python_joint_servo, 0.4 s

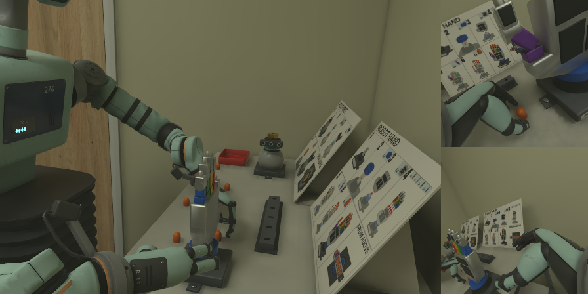R joints 33 53 -4 81 137 -70 24, 571 -281 151, -11 92 -38, 98 16 8, 63, tips 12 1 104, 18 77 105, 3 77 105. L joints 57 33 -51 100 51 -82 101, 559 20 20, 1 -34 -94, -100 -4 0, 20, tips 13 -17 104, 13 -62 106, 5 -36 62. Torso joints 189. Base. Camera 707 -669 411, -21 94 -26, 97 22 4
right.servo_j([0.578, 0.924, -0.074, 1.408, 2.396, -1.221, 0.428])
right.gripper.move(0.063)
right.move_thumb(0.012, 0.001, 0.104)
right.move_index(0.018, 0.077, 0.105)
right.move_middle(0.003, 0.077, 0.105)
left.servo_j([0.993, 0.572, -0.894, 1.737, 0.883, -1.428, 1.755])
left.gripper.move(0.020)
left.move_thumb(0.013, -0.017, 0.104)
left.move_index(0.013, -0.062, 0.106)
left.move_middle(0.005, -0.036, 0.062)
torso.move(0.189)
base.move(0.000, 0.000, 0.000)

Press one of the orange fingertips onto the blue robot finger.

right.gripper.move(0.064)
right.move_thumb(0.013, 0.001, 0.104)
left.servo_j([0.983, 0.564, -0.898, 1.733, 0.860, -1.409, 1.755])
left.gripper.move(0.009)
left.move_thumb(0.012, -0.023, 0.105)
left.move_index(0.013, -0.052, 0.106)
